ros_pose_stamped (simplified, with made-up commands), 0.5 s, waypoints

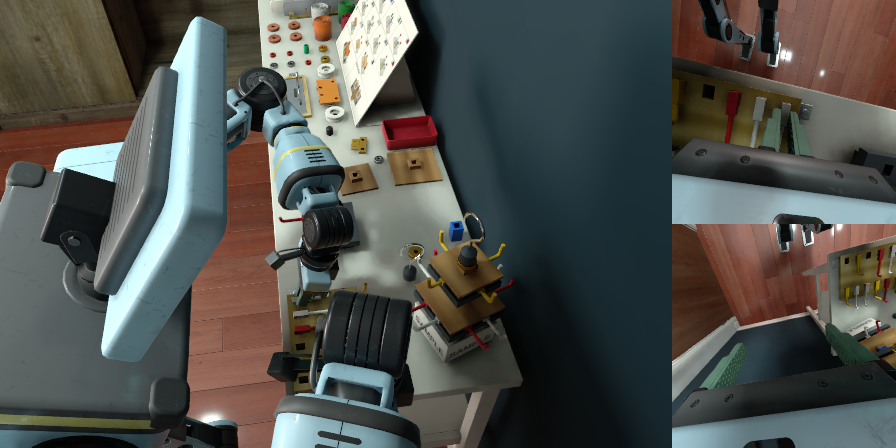R 388 -189 1182, 0 0 -100, 0 100 0, 110. L 325 210 882, -29 0 -96, 0 100 0, 11. Base. Camera 342 -451 1837, 6 66 -75, 99 -13 -3
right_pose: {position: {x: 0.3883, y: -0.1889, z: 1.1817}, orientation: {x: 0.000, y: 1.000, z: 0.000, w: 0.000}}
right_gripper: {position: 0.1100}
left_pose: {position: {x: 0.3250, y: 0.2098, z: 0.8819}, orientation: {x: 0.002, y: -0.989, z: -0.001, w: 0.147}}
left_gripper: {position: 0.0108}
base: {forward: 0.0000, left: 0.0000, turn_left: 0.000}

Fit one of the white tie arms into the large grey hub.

left_pose: {position: {x: 0.3520, y: 0.2313, z: 0.9385}, orientation: {x: 0.002, y: -0.989, z: 0.000, w: 0.147}}
left_gripper: {position: 0.0000}
base: {forward: 0.0000, left: 0.0002, turn_left: 0.000}
